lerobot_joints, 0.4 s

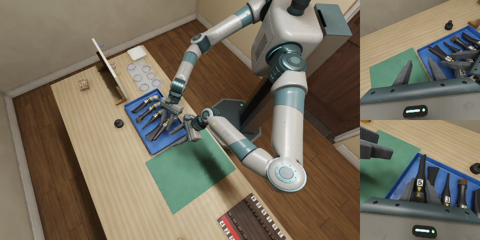R joints 63 -17 -81 65 -130 55 20, 594 391 83, 25 58 -78, 88 -47 -6, 36. L joints 92 86 -114 136 29 -67 -93, 527 494 162, 65 24 -73, 33 -94 -1, 54. Torso joints 748. Camera 449 768 995, 6 -42 -90, -99 -12 -1
{"right_j1.pos": 62.9, "right_j2.pos": -16.6, "right_j3.pos": -80.7, "right_j4.pos": 64.8, "right_j5.pos": -130.2, "right_j6.pos": 55.3, "right_j7.pos": 20.4, "right_grip.pos": 28, "left_j1.pos": 92.1, "left_j2.pos": 85.5, "left_j3.pos": -113.9, "left_j4.pos": 135.5, "left_j5.pos": 28.6, "left_j6.pos": -66.9, "left_j7.pos": -93.0, "left_grip.pos": 43, "t1.pos": 748.5}

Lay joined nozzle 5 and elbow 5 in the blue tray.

{"right_j1.pos": 59.1, "right_j2.pos": -20.0, "right_j3.pos": -82.9, "right_j4.pos": 59.4, "right_j5.pos": -135.8, "right_j6.pos": 50.8, "right_j7.pos": 23.5, "right_grip.pos": 20, "left_j1.pos": 92.2, "left_j2.pos": 87.3, "left_j3.pos": -113.4, "left_j4.pos": 134.2, "left_j5.pos": 29.1, "left_j6.pos": -64.7, "left_j7.pos": -95.3, "left_grip.pos": 43, "t1.pos": 748.5}
